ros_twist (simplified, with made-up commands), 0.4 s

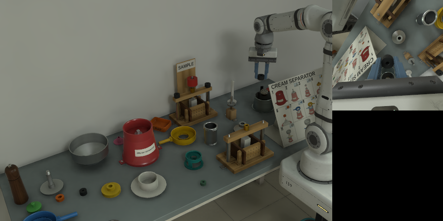R 17 -379 308, 0 -1 -100, 69 -72 0, 27. Base. Camera 1116 695 1065, -43 -74 -52, -84 53 -6

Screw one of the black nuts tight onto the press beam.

twist: {linear: {x: 0.107, y: 0.150, z: -0.140}, angular: {x: 0.01, y: -0.01, z: 0.56}}
gripper: {position: 0.000}
cmd_vel: {linear: {x: 0.000, y: 0.000}, angular: {z: 0.000}}
